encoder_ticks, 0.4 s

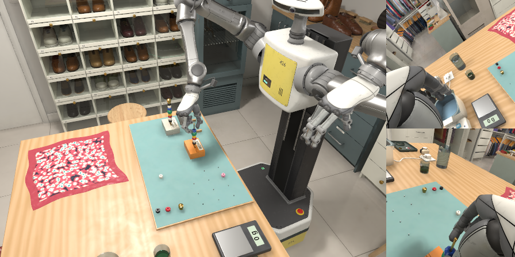R joints 121 40 -128 121 24 -21 141, 553 80 128, -14 32 -94, 91 41 0, 12, tips 16 31 123, 18 71 124, 7 47 75, -11 44 67. L joints -24 97 74 112 103 -99 26, 398 546 416, 0 0 -100, -100 0 0, 104, tips 9 10 133, 25 -112 135, 6 -113 135, -11 -113 131. Torso joints 686. Base. Camera 933 949 888, -31 -72 -62, -92 40 -1
3421,2508,593,3420,2320,1812,3647,12,16,31,123,18,71,124,7,47,75,-11,44,67,1774,3155,2891,3323,3225,923,2342,104,9,10,133,25,-112,135,6,-113,135,-11,-113,131,686,0,0,2048

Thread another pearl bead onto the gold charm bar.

3424,2523,586,3420,2320,1824,3637,16,16,28,123,18,73,124,7,47,79,-11,43,71,1774,3155,2891,3324,3225,923,2343,104,9,10,133,25,-112,135,6,-113,135,-11,-113,131,686,0,0,2048
